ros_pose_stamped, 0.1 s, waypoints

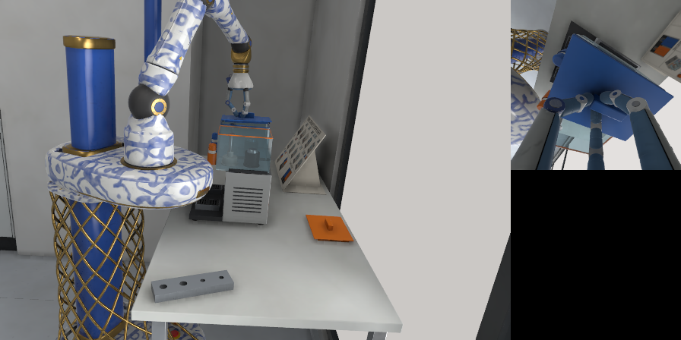R 108 444 1066, 8 -3 -100, 87 49 6, 14, tips 0 -13 146, 13 8 146, -15 9 146. Base. Camera 815 -859 1349, -41 85 -32, 89 46 9
pose: {position: {x: 0.1078, y: 0.4441, z: 1.0655}, orientation: {x: 0.507, y: 0.861, z: 0.008, w: 0.044}}
gripper: {position: 0.0142}
thumb: {thumb_x: 0.0000, thumb_y: -0.0126, thumb_z: 0.1455}
index: {index_x: 0.0134, index_y: 0.0080, index_z: 0.1462}
middle: {middle_x: -0.0146, middle_y: 0.0089, middle_z: 0.1460}
base: {forward: 0.0000, left: 0.0000, turn_left: 0.000}

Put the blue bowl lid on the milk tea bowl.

pose: {position: {x: 0.1016, y: 0.4453, z: 1.0616}, orientation: {x: 0.506, y: 0.861, z: 0.009, w: 0.045}}
gripper: {position: 0.0002}
thumb: {thumb_x: 0.0000, thumb_y: -0.0030, thumb_z: 0.1408}
index: {index_x: -0.0076, index_y: 0.0007, index_z: 0.1342}
middle: {middle_x: 0.0072, middle_y: 0.0006, middle_z: 0.1330}
base: {forward: 0.0008, left: 0.0002, turn_left: 0.000}
